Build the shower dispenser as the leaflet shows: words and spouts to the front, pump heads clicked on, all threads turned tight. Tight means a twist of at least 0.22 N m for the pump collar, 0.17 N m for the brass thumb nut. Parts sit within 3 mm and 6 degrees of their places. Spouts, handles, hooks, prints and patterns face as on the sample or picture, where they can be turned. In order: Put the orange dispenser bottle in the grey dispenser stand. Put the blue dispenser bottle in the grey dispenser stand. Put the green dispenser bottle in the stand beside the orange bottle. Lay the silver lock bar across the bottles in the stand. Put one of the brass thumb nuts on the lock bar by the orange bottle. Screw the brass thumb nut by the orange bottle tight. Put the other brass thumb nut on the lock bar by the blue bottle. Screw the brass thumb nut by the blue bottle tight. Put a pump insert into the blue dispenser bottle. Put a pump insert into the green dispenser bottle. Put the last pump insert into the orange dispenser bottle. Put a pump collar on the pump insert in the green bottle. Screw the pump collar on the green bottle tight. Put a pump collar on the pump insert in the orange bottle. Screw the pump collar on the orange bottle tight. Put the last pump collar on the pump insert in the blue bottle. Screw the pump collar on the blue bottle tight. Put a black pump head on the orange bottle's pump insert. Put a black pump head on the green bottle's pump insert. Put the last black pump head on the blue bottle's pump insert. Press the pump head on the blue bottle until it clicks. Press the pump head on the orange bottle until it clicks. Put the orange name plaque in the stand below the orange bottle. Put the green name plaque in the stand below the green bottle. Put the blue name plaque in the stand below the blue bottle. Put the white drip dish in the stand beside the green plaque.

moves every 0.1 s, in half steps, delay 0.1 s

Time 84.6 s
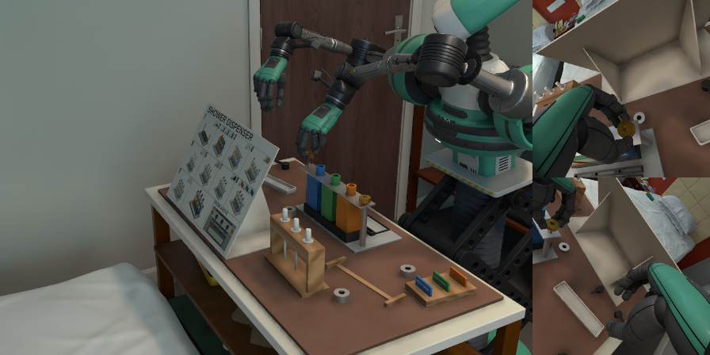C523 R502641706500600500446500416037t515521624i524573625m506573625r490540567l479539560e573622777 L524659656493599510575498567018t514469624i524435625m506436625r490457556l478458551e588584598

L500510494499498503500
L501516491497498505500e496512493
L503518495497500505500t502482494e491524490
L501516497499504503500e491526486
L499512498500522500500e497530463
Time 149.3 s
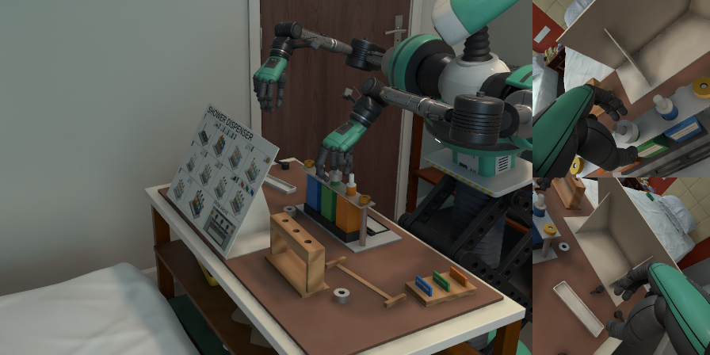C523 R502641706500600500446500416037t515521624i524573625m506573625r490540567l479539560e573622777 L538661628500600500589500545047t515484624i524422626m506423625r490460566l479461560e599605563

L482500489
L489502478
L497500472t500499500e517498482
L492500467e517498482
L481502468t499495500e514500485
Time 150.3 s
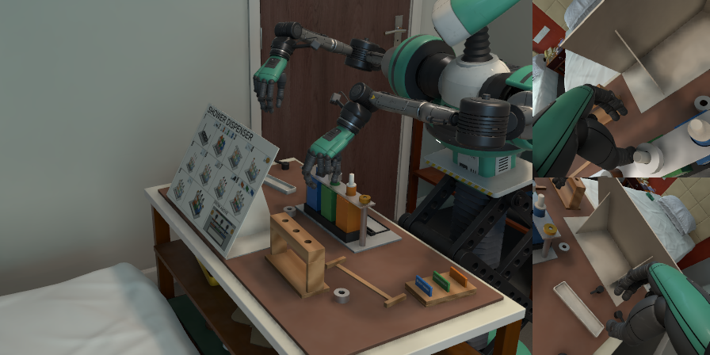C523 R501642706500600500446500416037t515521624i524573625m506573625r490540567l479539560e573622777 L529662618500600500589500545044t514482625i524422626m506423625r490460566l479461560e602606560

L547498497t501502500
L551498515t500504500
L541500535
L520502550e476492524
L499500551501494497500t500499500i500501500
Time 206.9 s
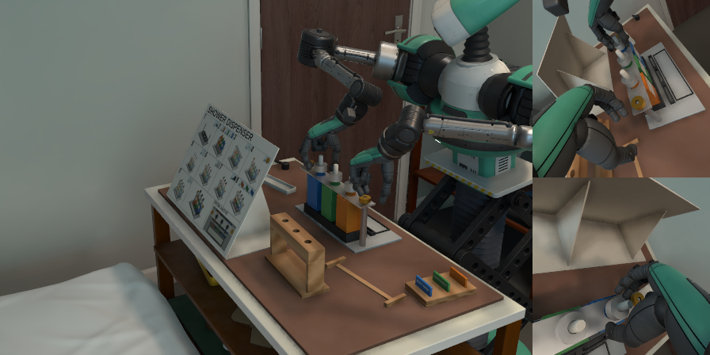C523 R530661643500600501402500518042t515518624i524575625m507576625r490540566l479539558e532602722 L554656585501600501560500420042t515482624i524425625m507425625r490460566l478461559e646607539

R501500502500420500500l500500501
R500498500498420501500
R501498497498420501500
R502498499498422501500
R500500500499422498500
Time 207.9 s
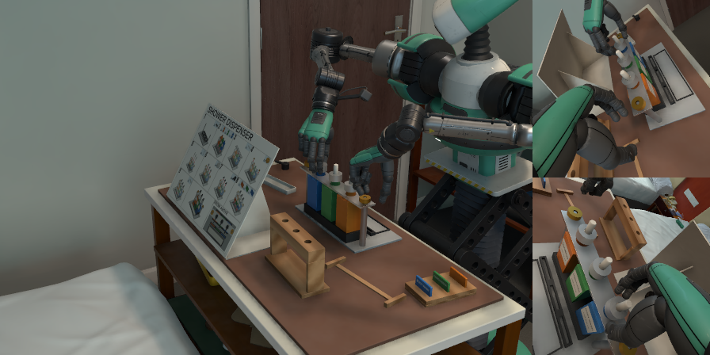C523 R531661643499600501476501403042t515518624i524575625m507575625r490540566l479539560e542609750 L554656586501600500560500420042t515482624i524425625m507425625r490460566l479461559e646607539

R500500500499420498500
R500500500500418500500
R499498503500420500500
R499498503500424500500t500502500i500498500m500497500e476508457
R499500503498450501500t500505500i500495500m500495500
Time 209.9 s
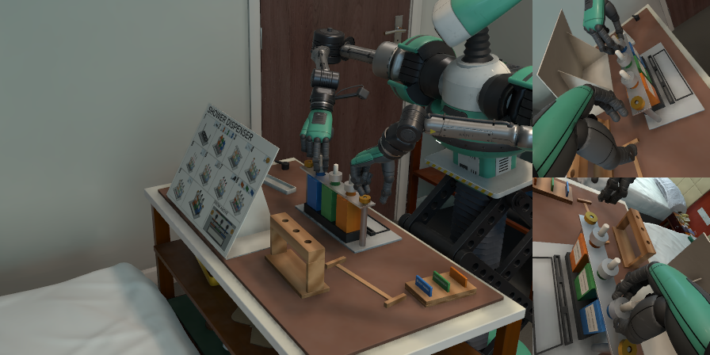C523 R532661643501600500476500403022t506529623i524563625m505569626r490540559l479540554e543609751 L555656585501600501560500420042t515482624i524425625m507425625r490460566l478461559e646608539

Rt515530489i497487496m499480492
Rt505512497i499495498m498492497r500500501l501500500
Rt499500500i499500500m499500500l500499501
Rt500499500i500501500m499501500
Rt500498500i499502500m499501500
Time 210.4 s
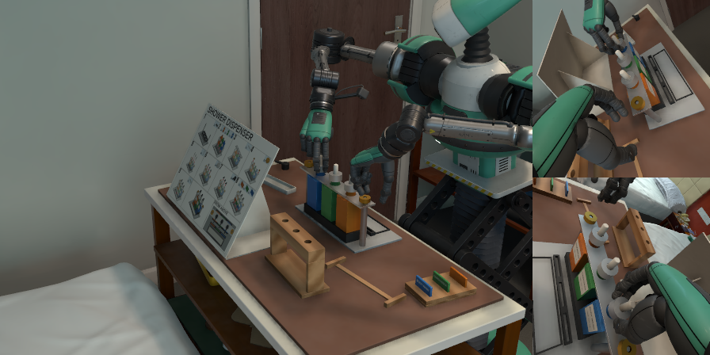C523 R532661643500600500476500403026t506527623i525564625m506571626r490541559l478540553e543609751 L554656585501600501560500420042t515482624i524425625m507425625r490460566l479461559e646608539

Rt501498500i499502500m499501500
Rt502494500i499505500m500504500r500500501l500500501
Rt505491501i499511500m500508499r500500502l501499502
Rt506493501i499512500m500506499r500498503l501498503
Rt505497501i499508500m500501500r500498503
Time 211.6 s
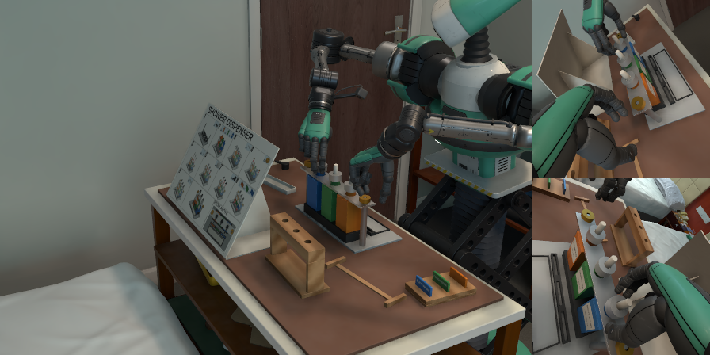C523 R531661643500600500475500403041t515519624i524575625m506574626r490540566l478539559e543609751 L554656586501600500560500420042t515482624i524425625m507425625r490460566l479461559e646608539

Rt500504500i500495500m500494500
Rt500504500i500495500m500494500
Rt500504500i500495500m500494500
Rt500504500i500495500m500500499
Rt500505499i500498499m500496498
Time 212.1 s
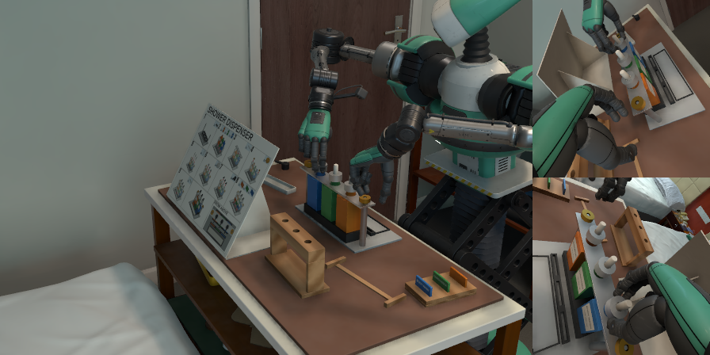C523 R531661643500600500475500403028t515524625i524568626m506568626r490540566l479539560e543609751 L554656585501600501560500420042t515482624i524425625m507425625r490460566l479461559e646608539

R503500501500502500500t502520494i499491497m499489495r500500498l500500498
R503500501500518500500t504533488i498484495m499482493r500500497l501500497
R501498502500536500500t504536485i497481494m499480492r500500497
R502498499500546500500t505536485i497481494m499479492r500500497l501501497
R502498499500548500500m499479491r500500497
R500498500500548500500t509536485r500500497l500500498
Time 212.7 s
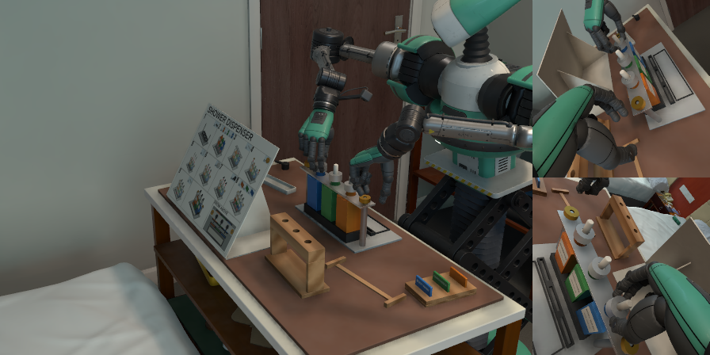C523 R531661643500600500450500413023t510528624i525565625m506567626r490540562l479540556e541608749 L554656585501600500560500420042t515482624i524425625m507425625r490460566l479461559e646608539

R499498503500546500500t512536484r500500497l500500498e488486476
R499498503500532500500
Rt517536484m499478490r500501497l500501498
R497498505
Rt520536484l500501498
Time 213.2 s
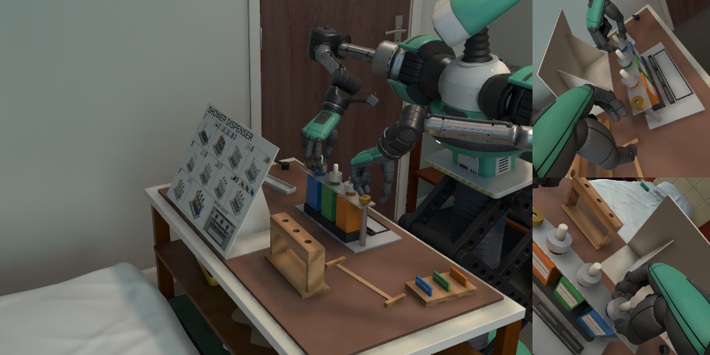C523 R531661642500600499430499429021t505529623i525563624m505568625r491541558l479540553e540607746 L554656585501600501560500420042t515482624i524425625m507425625r490460566l478461559e646608539

Rt517529489i497488495m500482492 L502498499
R497498505502504499500t507512498i499495499m500493498l501500500 L511500482
R497496505t499500500i500501500m500501500r500500501l500499501 L521502460e535500497
R497484503t500499500 L532506437
R499470503t500498500i499501500m499501500l500500501 L540506422
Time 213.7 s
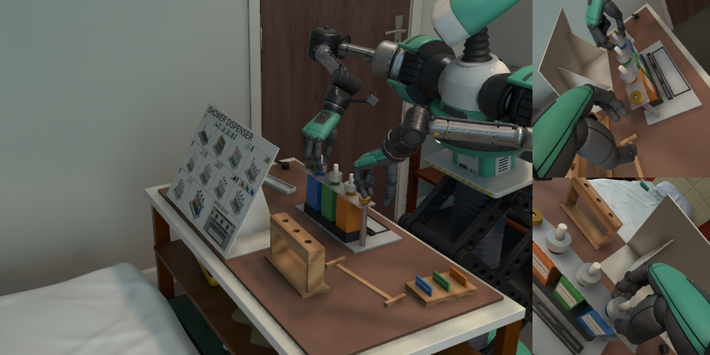C523 R531661643500600500429500430025t504527623i526565625m506570626r491541558l479540552e540606746 L557656579500600501560500420042t515482624i524425625m507425625r490460566l479461559e652609539

R499462503t501498500i499501500m500501500 L545508418
R501464502t501494500i500504500m500504500r500500501 L543504419
R500480500t505491501i499508500m501507500r500500502l500499503 L535506432
Rt507493501i499507500m501504499l500499504 L525504448
R500500500t507497501i499505500r499500502 L512502473
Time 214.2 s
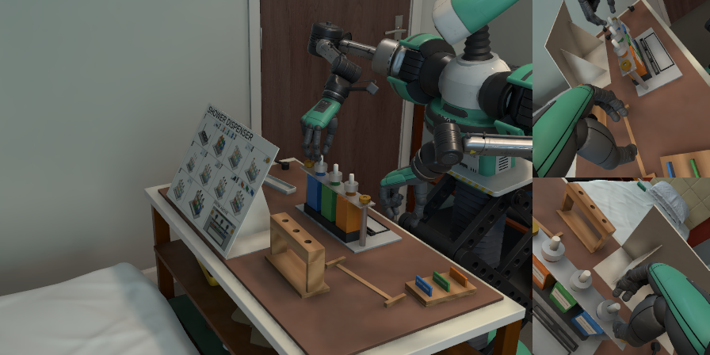C523 R531654643500600500428500430038t508520624i525571625m506575626r491541560l478540554e540604746 L568658559500600501560500420042t515482624i524425625m507425625r490460566l479461559e663612539

Rt505500500r499500502l500500503 L504500492
Rt503500500 L500500500498500501500
Rr500500502
R502498499r500500502l501500501 L500498500
R502488499r500500502e497518499 L501488502
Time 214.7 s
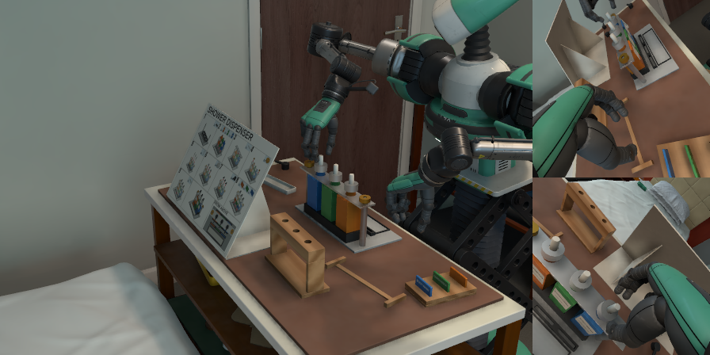C523 R531654643500600500428500430041t514519624i524575625m506575625r490541563l478540558e540604746 L569658557500600500560500420042t515482624i524425625m507425625r490460566l479461559e664613539

R501474502t501500500r500500502l501500501e496538499 L501474502e498510501
R501466502r500500502e495534497 L501464502e499504503
R500458500499500503500e501508496 L500458500e499486504
R503468501e503502495 L504468501e499486504
R502472499e504500494 L502470499e497488505
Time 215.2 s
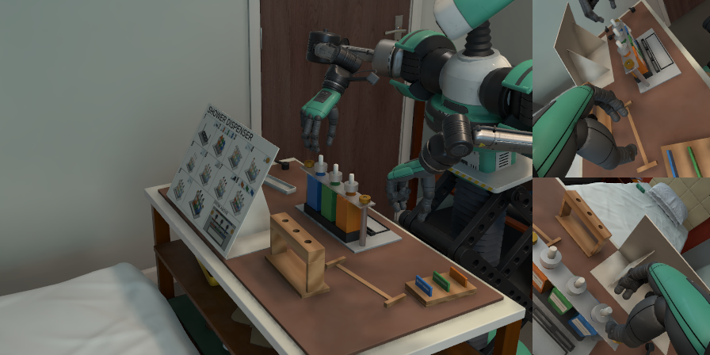C523 R531646643499600500429499430041t515518624i524575625m506575625r490541565l479540559e540609745 L569650557500600500560500420042t515482624i524425625m507425625r490460566l479461559e663612540

R500468500502500499500e504504492 L497466499e496488506
R497468499e505508490 L497470499e494492506
R497484499e508520491 L498484501e494504506
R498498501e506524494 Le496514506
Re502516499 L500502500
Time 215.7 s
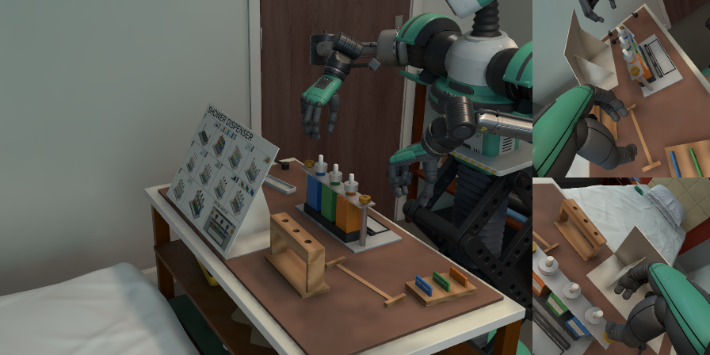C523 R531639643499600500429500430041t515518624i524575625m506575625r490541565l479540559e541612743 L569643557500600500560500420042t515482624i524425625m507425625r490460566l479461559e662612541

hold
hold
hold
B500497500
B499489500
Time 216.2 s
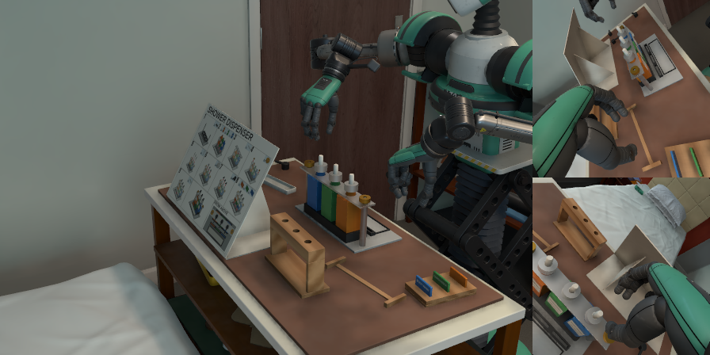C523 R531639643499600500428500430041t515518624i524575625m506575625r490541565l479540559e541613744 L569644557500600500560500420042t515482624i524425625m507425625r490460566l479461559e662612542

R501498502499500498500 B498478500
B497468500
R495500512 B496459500
B495452500
B495449500
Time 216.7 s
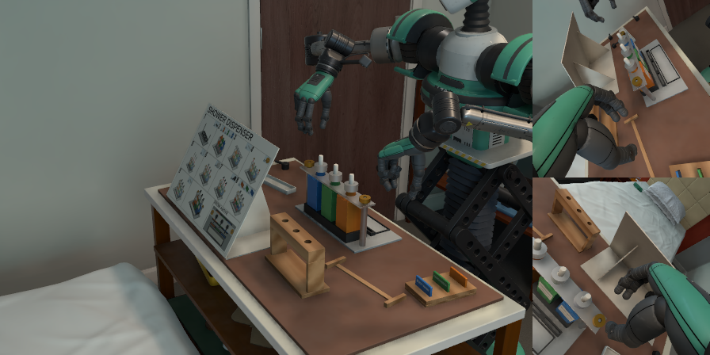C523 R525639658500600500428500430041t515518624i524575625m506575625r490541565l479540559e534613761 L563644571500600500560500420042t515482624i524425625m507425625r490460566l479461559e655612559

B495448500
B495450501
B495455501
B496462500
B497470500
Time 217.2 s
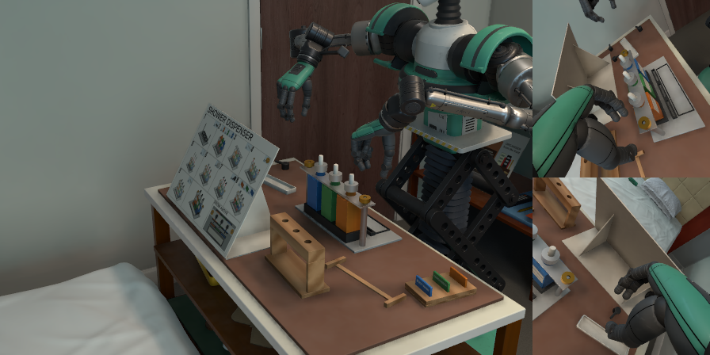C523 R515639683500600500429500430041t515518624i524575625m506575625r490541565l479540559e525613785 L553643597500600500560500420042t515482624i524425625m507425625r490460566l479461559e646612583

B498480500
B499491500
hold
hold
hold
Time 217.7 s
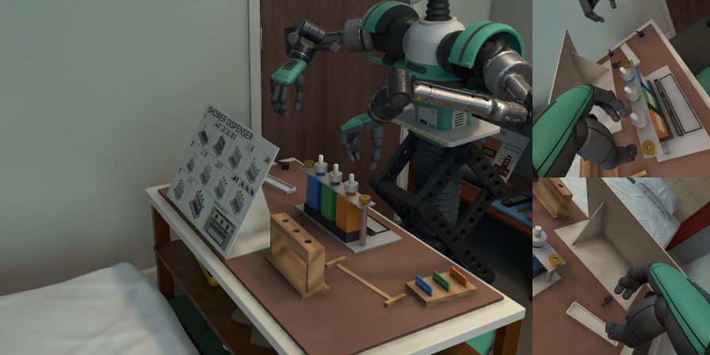C523 R513639690500600500429500430041t515518624i524575625m506575625r490541565l479540559e523613790 L551643603500600500560500420042t515482624i524425625m507425625r490460566l479461559e644612588

hold
hold
hold
hold
hold
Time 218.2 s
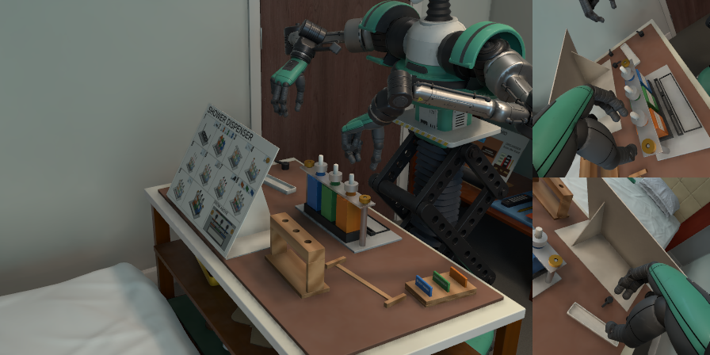C523 R513639690500600500429500430041t515518624i524575625m506575625r490541565l479540559e523613790 L551643603500600500560500420042t515482624i524425625m507425625r490460566l479461559e644612588

R486518496498496501500t500504500i500496500m500496500 L516510484497502505500t500505500i500495500m500495500
R468540493497490503500t500509499i499496500m500496499 L533520471495504510500t500511500i500489500m500489500
R455558491495484504500t500501500i500499500m500499500 L549530455492508513500
R446570488491482505500t500505500i499498500m500497500 L561538443491510518500
R441576487492480507500t501516496i499491498m500491498r500500498l500500498 L566544437490510520500
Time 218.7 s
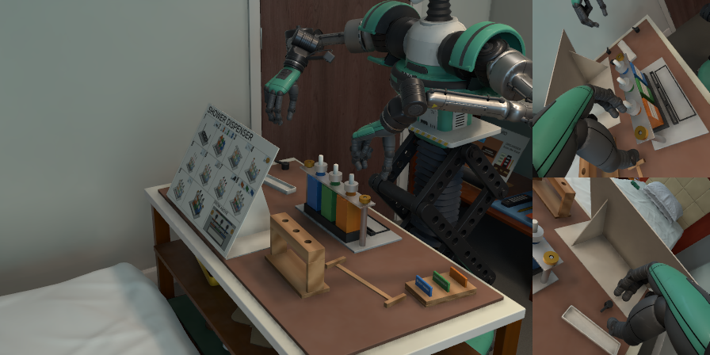C523 R505649687498600497435497424034t515523624i524572625m506572625r490541565l479540559e525617792 L559649595492600496557501418061t515491624i524415625m507415625r490460566l479461559e657607589

R439576488492480507500t500502500i500499500m500499500r500499501l500499500 L568544436490510520500
R439578488492480507500t500494501m500503501 L566544437489510518500
R439578488492480507500l500500501 L566544437487510519500
R439578486491480505500 L566544437487510519500
R443576487491482505500e498522480 L566544437490510520500
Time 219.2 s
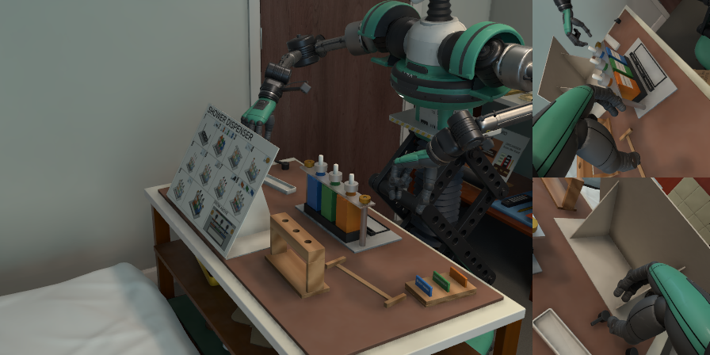C523 R489670683495599489451488414032t515524624i524570625m506571625r490540566l479539559e527624791 L576661578473595487549502413063t515492624i524414625m507414625r490460566l479461559e672594595

R462570491494486506500e499516484 L567544434490510520500
R480558498495490504500 L567544434487510519500
R494534500497494503500 L566546437487510519500
L561548443489510518500
L543552459490508516500
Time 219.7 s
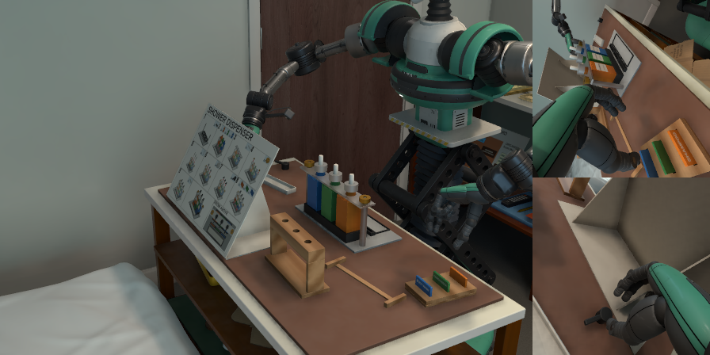C523 R481684682493598484461483410033t515523624i524571625m506571625r490540566l478539559e527627788 L594673560455587481541501409063t515492624i524414625m507414625r490460566l479461559e675593597

L522552478493506511500
R500500500 L508532493
R500500500 L502510499498502501500
hold
hold
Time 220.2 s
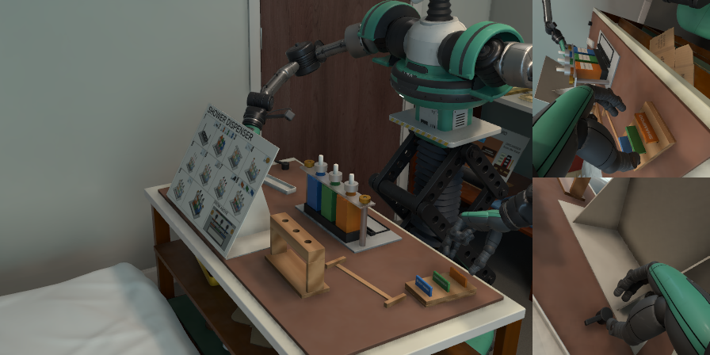C523 R481684681493598484461483410033t515523624i524571625m506571625r490540566l478539559e527627788 L598681556448583479537500407063t515492624i524414625m507414625r490460566l479461559e674596596

hold
hold
R500518500
R500536500499500498500
R500540500
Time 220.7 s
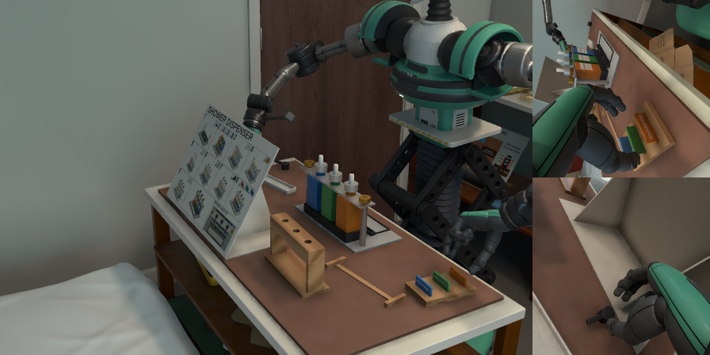C523 R481688681493599484461483410033t515523624i524571625m506571625r490540566l478539559e527629787 L598681556448583479537500407063t515492624i524414625m507414625r490460566l479461559e674596596

R500532500t500503500i500498500m500497500
R500520500t500505500i500496500m500495500
R500508500t500505500m500495500
Rt500504500i500496500m500495500
Rt500504500i500496500m500495500
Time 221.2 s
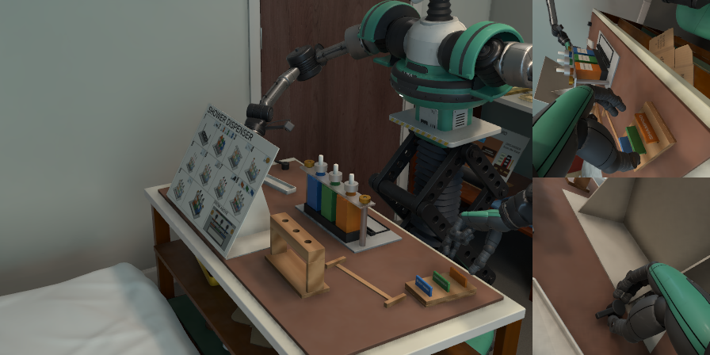C523 R481693681494598484461483410023t515528624i524566625m506566625r490540566l478539559e527631786 L598681556448583479537500407063t515492624i524414625m507414625r490460566l479461559e674596596

Ri500496500m500495500
Rt499499500i500496500m500500499
Rt500501499i500501500m500499499
Rt500509497i499498499m500496498r500501499l500500499
R500494500t501516496i499495498m500493498r500500497l501500497
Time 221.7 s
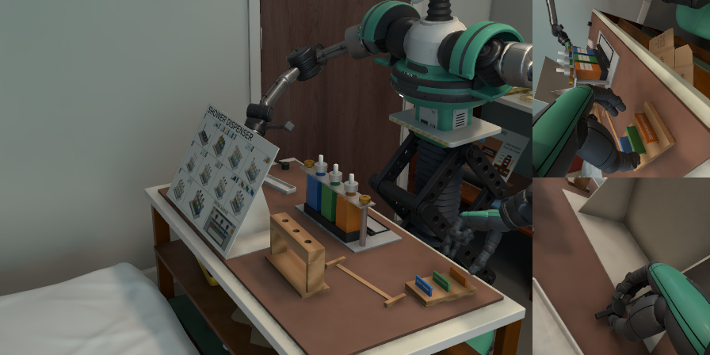C523 R481693681494598484461483410019t515529624i524564625m506563625r490540566l478539559e527631786 L598681556448583479537500407063t515492624i524414625m507414625r490460566l479461559e674596596

R502466499t501514497i499494498
R505434496t501513497m500493498r500500497l501501497
R512412486500498500500i499494498r500500497
R524406471500496500500r500500497l500500498
R537410459r500500497l500500498
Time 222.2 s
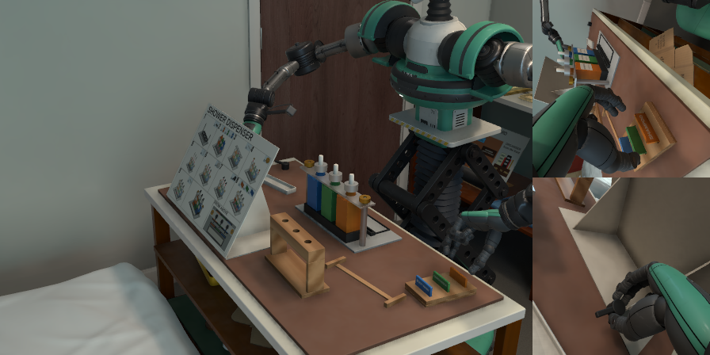C523 R484675678494598484462483409017t516530624i523563625m507563625r490540561l479540555e526626787 L598681556448583479537500407063t515492624i524414625m507414625r490460566l479461559e674596596

R546418447500498500500e481480474
R554430441499498498500r500501497l500501498
R560438437499496498500
R562444432
R565450429500498500500m499493497r500501498l500501498
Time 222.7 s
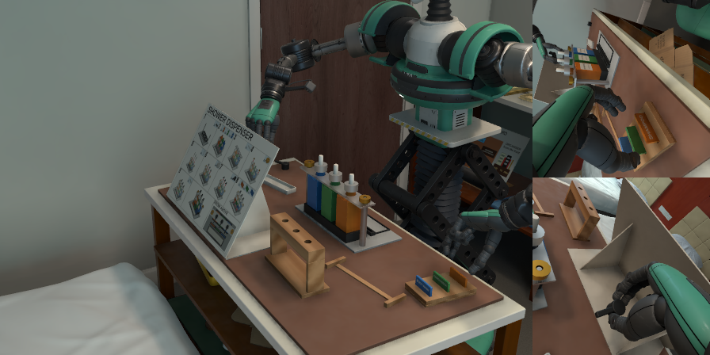C523 R499657662494598484464483408017t516530624i523563625m507563625r490541558l478541552e521623777 L598681556448583479537500407063t515492624i524414625m507414625r490460566l479461559e674596596

R567456426500498500500
R569464426500496500500e487492426
R570472425t501513496r499502499e491492419
R572476424500498500500e497494417
R572478422e502494413
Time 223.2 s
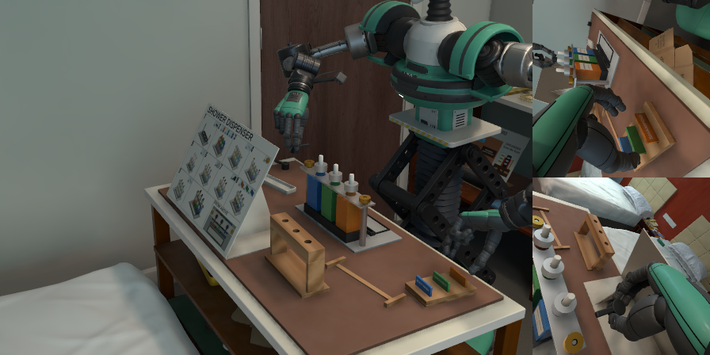C523 R518648642495599484466483408017t516530624i523563625m506563625r490543556l478542551e518622756 L598681556448583479537500407063t515492624i524414625m507414625r490460566l479461559e674596596

R572478422498498501500
R572480422
R572480424500496500500
R572478424
R569482427t500514496e530480417
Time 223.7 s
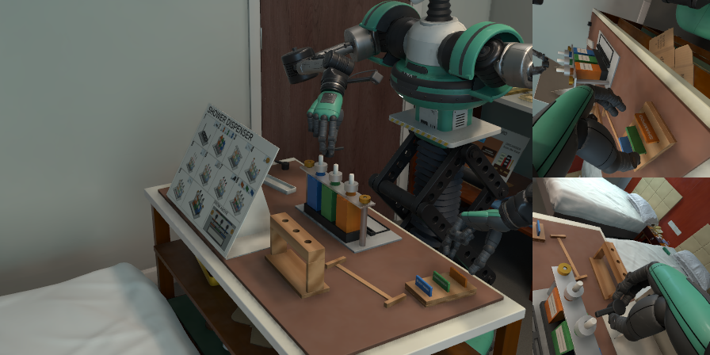C523 R538642621495599484468483407017t516530624i523563625m506563625r490543556l478542551e523619731 L598681556448583479537500407063t515492624i524414625m507414625r490460566l479461559e674596596

R553502443498498501500t501515495i499494498
R535522464t501517494i499493498m500492497
R516522484t501518494i499492498m500491497
hold
hold
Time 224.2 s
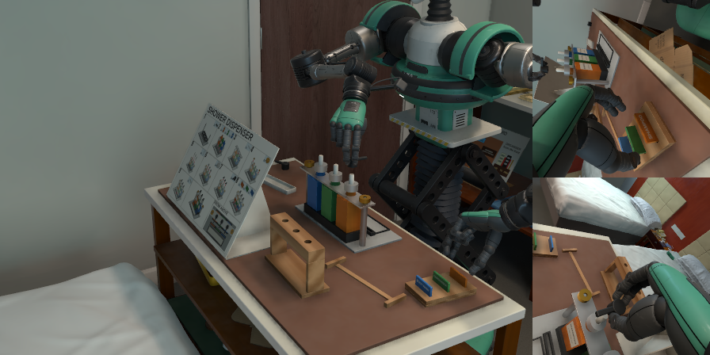C523 R547644612495598483468483407017t516531624i524563625m506563625r490543556l478542551e528619722 L598681556448583479537500407063t515492624i524414625m507414625r490460566l479461559e674596596

hold
R500516500504494499500
R500532500506490500500
R500530500
R500518500502498499500
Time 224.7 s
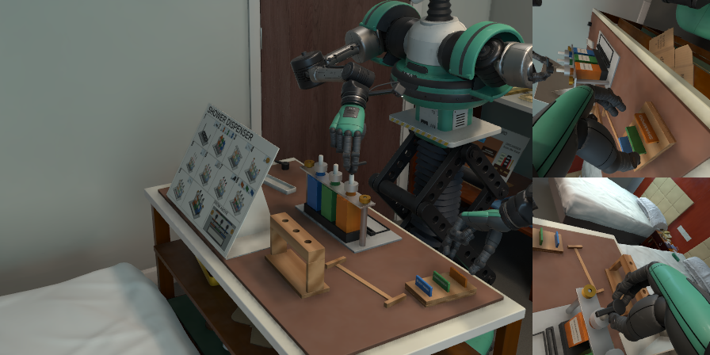C523 R547649612496599486473485405017t516531624i524563625m506563625r490543556l478542551e528621722 L598681556448583479537500407063t515492624i524414625m507414625r490460566l479461559e674596596

R501512502
R501510502
hold
hold
hold
R500510500t502526490i498487496m499486494
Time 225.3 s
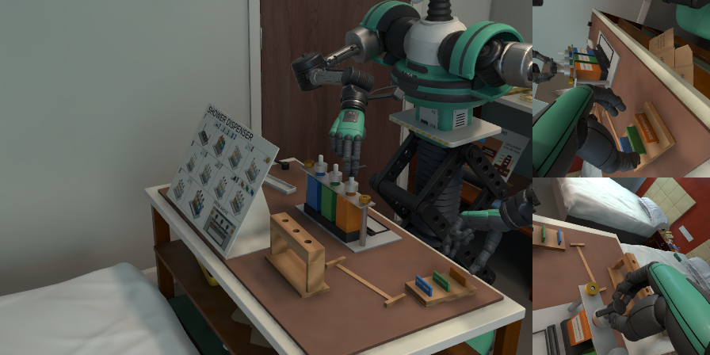C523 R547651612496599486473485405016t515531624i524563625m506563625r490543556l478542551e528621723 L598681556448583479537500407063t515492624i524414625m507414625r490460566l479461559e674596596

R500514500t503531487i498485495m499484493
R500518500t503532486i498484494m499483492
R498520501502500499500m500484493
R498524501
R497526499
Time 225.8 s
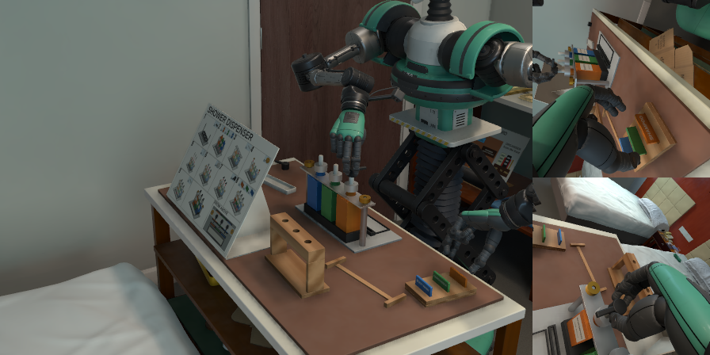C523 R547651612496599485473485405014t515532624i525562624m505562624r490543556l478542551e528622723 L598681556448583479537500407063t515492624i524414625m507414625r490460566l479461559e674596596

R497528499
R498530501
R497530499
R497530499
hold
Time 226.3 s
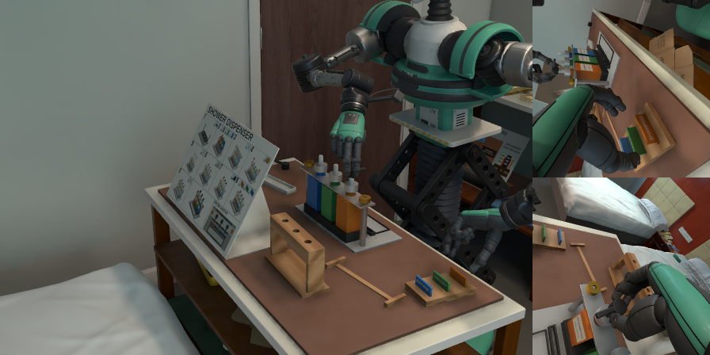C523 R547652612496599485473484405014t515532624i525561624m506561624r490543556l478542551e528622723 L598681556448583479537500407063t515492624i524414625m507414625r490460566l479461559e674596596

hold
R497532499t506540479i496482493m499480491
R497534499t506541477i496481492m499479490
Rt507541477i496480492
hold
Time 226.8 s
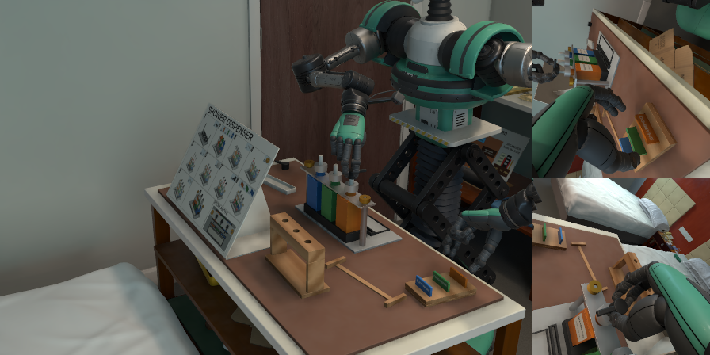C523 R546653612496599485473485405014t517533623i525562625m509562624r490543556l478542551e528623723 L598681556448583479537500407063t515492624i524414625m507414625r490460566l479461559e674596596

R502528499
hold
R504526499t503539480i496480492m496480490
R502518499t502534484i496483494m496482492
R504508499t502532486i496485495m495484493
R504500499t501529487i495486495m495485493
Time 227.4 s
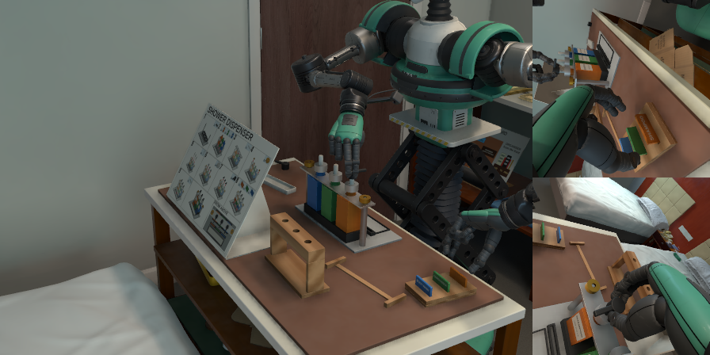C523 R546653612496599486473485405014t517533623i525563625m507562625r490543556l478542551e528623723 L598681556448583479537500407063t515492624i524414625m507414625r490460566l479461559e674596596

R502492499t502527489i496486495m498486494
R500490500t503526489i497487495
Rt502525490m500487494
Ri498488496m500488495
Rt502525491
Rt501519493i498491497m500491496
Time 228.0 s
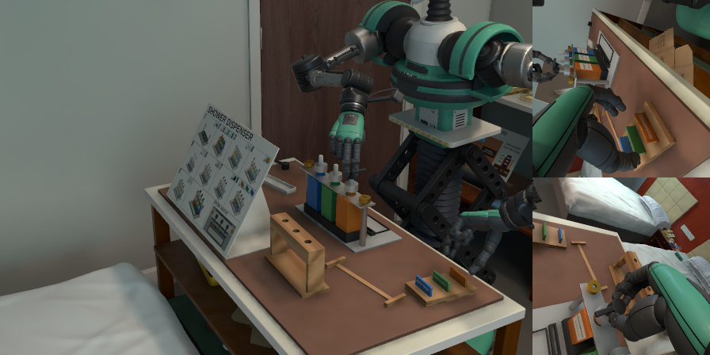C523 R547652612497599487473486405015t516532624i525562625m505561625r490543556l478542551e528622723 L598681556448583479537500407063t515492624i524414625m507414625r490460566l479461559e674596596

R502498499t500507498i499497499m500497499
R500502500t500499500i500501500m500501500
R501504502t500499500
Rt500499500i500502500m500502500e496494501
Rt500498500i500502500m500502500
R500502500t500494500i500506500m501506500r500499501l500499501
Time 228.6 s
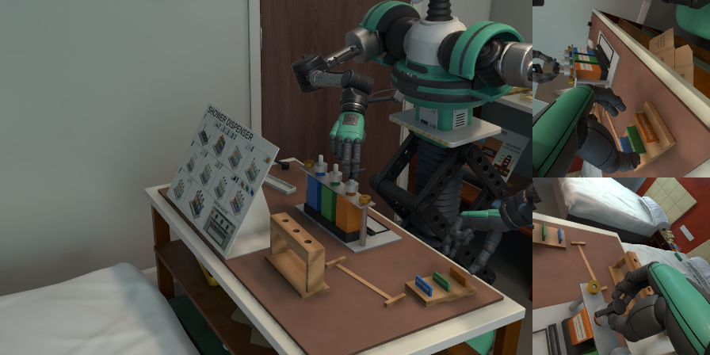C523 R547653612496599486473486405020t516529624i525565625m505564625r490543556l478542551e528622723 L598681556448583479537500407063t515492624i524414625m507414625r490460566l479461559e674596596

Rt500493500i499509500m501509500r500499502
Ri499506500m501506500r500498506l501498505
Ri499501500r500499504l501499504
Rl501499506
Rr501498503
